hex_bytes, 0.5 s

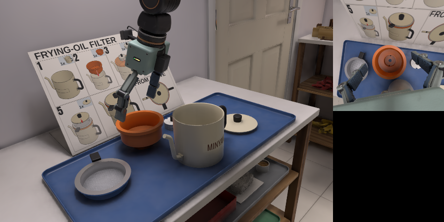R -102 287 632, -31 94 15, 45 1 90, 138. Camera 1221, -3 43 90, 100 8 0

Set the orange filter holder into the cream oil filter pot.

73D7DE9147F8718802000
